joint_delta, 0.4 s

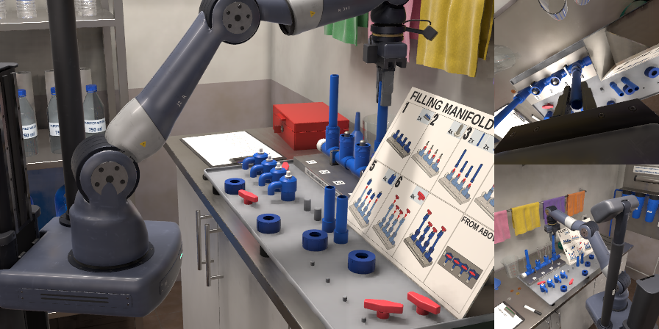R joints -27 47 31 0 102 12, 580 261 274, 0 0 -100, 26 -97 0, 20. Torso joints 532. Base. Camera 473 -1126 580, -12 94 -31, 99 13 -1

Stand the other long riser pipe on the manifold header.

R500498531500471500480 B500500500
